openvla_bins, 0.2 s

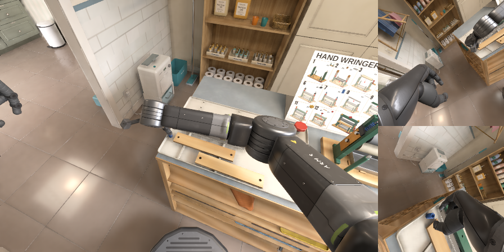R -79 7 686, 24 59 77, -14 -76 63, 19, tips 15 23 124, 15 71 126, 6 44 74, -10 40 66, -21 39 60. L -402 -23 374, 0 64 77, -34 73 -60, 11, tips 15 -28 124, 15 -66 125, 6 -43 74, -10 -40 66, -22 -39 60. Base. Head 0 50. Camera 1438, 0 -64 -77

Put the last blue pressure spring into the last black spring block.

127 134 135 128 128 128 50 128 128 128 128 128 128 128 128 128 128 128 128 128 128 128 128 128 128 128 128 128 30 128 128 128 128 128 128 128 128 128 128 128 128 128 128 128 128 128 128 128 128
